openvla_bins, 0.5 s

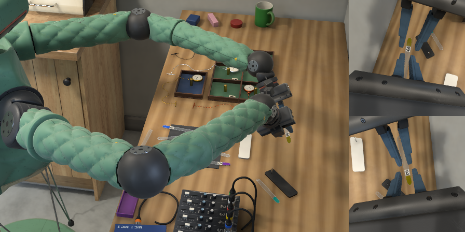R 347 47 1828, 48 33 82, 86 -37 -36, 26. L 352 26 1862, 37 93 -7, -86 37 35, 12. Camera 1353, 0 -78 -63

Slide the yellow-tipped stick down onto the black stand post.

132 129 137 127 130 128 59 128 128 128 128 128 128 0
